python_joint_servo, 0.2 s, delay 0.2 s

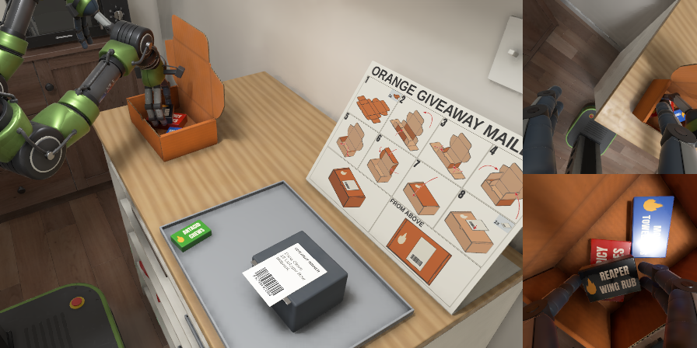R joints -34 17 95 9 -73 158, 537 88 46, 8 -6 -99, -59 -81 0, 80, tips 0 -49 145, 12 47 146, -12 50 146. L joints 28 3 135 52 -108 119, 463 308 182, 30 -1 -95, 51 -85 17, 126, tips 0 76 146, 12 -74 147, -12 -74 147. Torso joints 643. Base. Camera 235 -916 624, 41 67 -62, 85 -52 1
right.servo_j([-0.591, 0.291, 1.664, 0.152, -1.269, 2.761])
right.gripper.move(0.080)
right.move_thumb(0.000, -0.049, 0.145)
right.move_index(0.012, 0.047, 0.146)
right.move_middle(-0.012, 0.050, 0.146)
left.servo_j([0.488, 0.056, 2.361, 0.903, -1.886, 2.085])
left.gripper.move(0.126)
left.move_thumb(0.000, 0.076, 0.146)
left.move_index(0.012, -0.074, 0.147)
left.move_middle(-0.012, -0.074, 0.147)
torso.move(0.643)
base.move(0.000, 0.000, 0.000)

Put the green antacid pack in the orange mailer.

right.servo_j([-0.587, 0.288, 1.666, 0.155, -1.268, 2.757])
right.gripper.move(0.081)
right.move_index(0.012, 0.048, 0.146)
right.move_middle(-0.012, 0.048, 0.146)
left.move_middle(-0.012, -0.074, 0.146)
